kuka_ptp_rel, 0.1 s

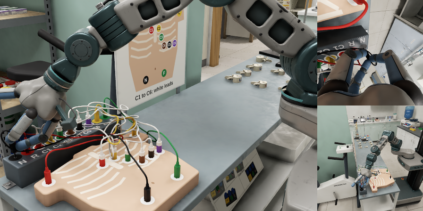R joints 26 -63 46 78 -4 15 -3, 700 343 110, 47 46 -75, 55 52 66, 125, tips 0 -26 162, 10 0 153, 0 119 142, -10 0 153. Torso joints 548. Base. Camera 35 651 459, 58 -72 -39, -78 -63 0

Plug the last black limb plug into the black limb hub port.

PTP_REL {A1 1.11, A2 -1.30, A3 1.00, A4 -1.16, A5 0.13, A6 0.15, A7 0.12}
GRIP(123.7)
